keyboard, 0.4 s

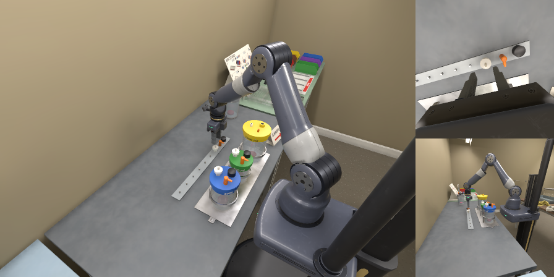R 54 692 851, 0 100 -1, 51 0 86, 39. Base. Camera 1636, 1 63 78, 100 -2 0

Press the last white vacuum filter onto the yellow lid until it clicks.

> a1 f17 w5
